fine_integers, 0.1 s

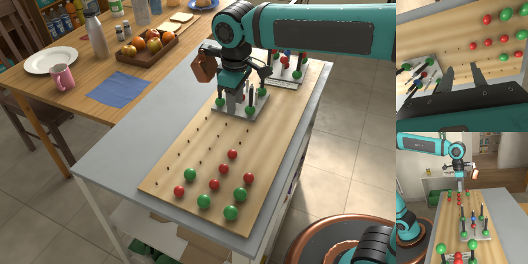R 535 -88 172, 0 -1 -100, 0 100 -1, 40. Camera 288 502 689, 39 -61 -69, -88 -47 -7
53462,-8774,17183,-38,-31379,91,3969

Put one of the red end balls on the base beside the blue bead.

52288,-4996,12108,-39,-31399,-12,3969
